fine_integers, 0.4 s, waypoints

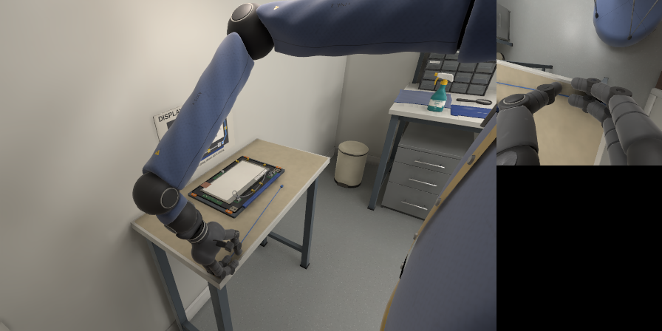R 567 35 829, -11 -39 -91, -26 90 -35, 14, tips 0 -42 176, 15 -4 167, -15 -8 164. Base. Camera 164 330 1468, 61 -59 -52, -72 -70 -5
56729,3524,82925,3510,-29058,5697,1352,0,-4232,17646,1517,-417,16744,-1517,-841,16409,0,0,0

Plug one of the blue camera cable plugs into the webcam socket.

55674,6306,82801,3539,-29032,5722,1612,0,-4229,17730,1517,-420,16771,-1517,-391,16778,2,5,3
